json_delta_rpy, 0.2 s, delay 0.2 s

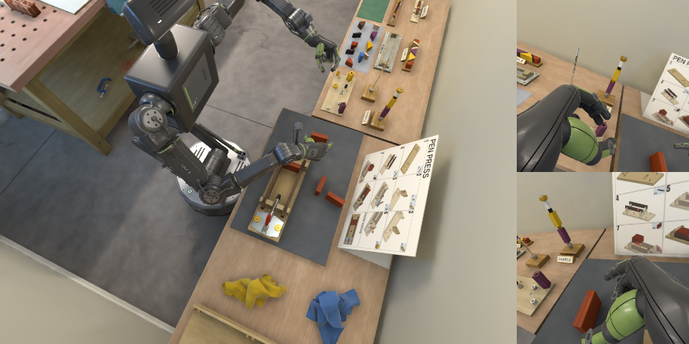R 566 64 93, -5 79 -62, 100 5 -1, 60, tips 15 -4 124, 15 98 125, 6 44 74, -10 40 65, -21 39 59. L 503 321 210, 40 -70 -58, -87 -50 0, 27, tips 15 -26 124, 24 -68 125, 7 -68 125, -10 -40 66, -21 -39 59. Base. Camera 562 -530 1030, -17 36 -92, 93 38 -2

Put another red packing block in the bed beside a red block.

{"right": {"position": {"x": -0.7, "y": 13.1, "z": -10.9}, "grip": 0.54, "thumb": {"thumb_x": 0.1, "thumb_y": 0.7, "thumb_z": -0.2}, "index": {"index_x": 1.0, "index_y": -2.4, "index_z": -0.1}, "middle": {"middle_x": 0.0, "middle_y": 0.0, "middle_z": -0.3}, "ring": {"ring_x": 0.0, "ring_y": 0.0, "ring_z": -0.3}, "little": {"little_x": -0.2, "little_y": -0.3, "little_z": 0.5}}}
